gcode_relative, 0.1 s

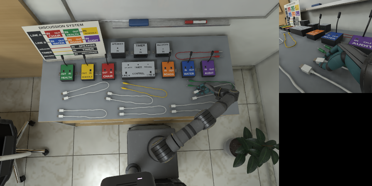R 414 -280 11, -20 72 -67, 96 27 0, 5, tips 13 26 104, 13 50 105, 5 37 58. Base. Camera 113 136 1280, 23 -2 -97, -4 -100 2

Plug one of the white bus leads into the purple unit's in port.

G91 G1 X0.0 Y0.0 Z0.0 A0.0 B0.0 C0.0 S0.0
